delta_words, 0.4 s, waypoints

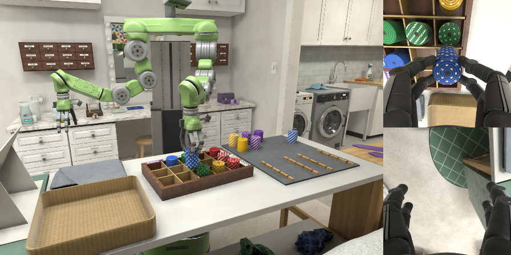R -667 357 1318, 0 100 0, 12 0 -99, 126, tips 18 -74 147, 18 74 147, -18 74 147, -18 -74 147. L -4 372 983, 1 100 1, 45 1 -89, 33, tips 19 25 146, 18 -25 146, -18 -25 146, -18 26 146. Base. Camera 535, 0 27 96, 100 1 0

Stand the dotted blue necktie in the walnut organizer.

R right 0 tipaway 0t500500500i500500500m500500500r500500500 L left 21 down 13 near 16 tipnear 1 close 15t500492498i500512496m500512496r500486496 B500500500
